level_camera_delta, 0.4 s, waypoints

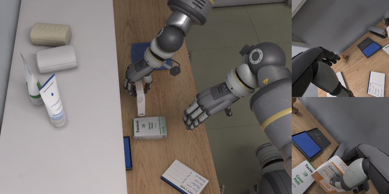R -37 925 789, 1 100 0, -97 1 -25, 20, tips 13 20 105, 17 53 105, 3 52 105, -11 50 103, -23 49 92. L 131 754 569, 0 100 0, 99 0 16, 81, tips 13 10 103, 18 -89 104, 3 -90 105, -11 -90 102, -24 -88 86. Camera 1891, -1 77 64, 100 2 0

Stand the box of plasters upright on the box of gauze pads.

R526518458500505500485t501514497i500492497m500498499r500497499l500500500 L500500500
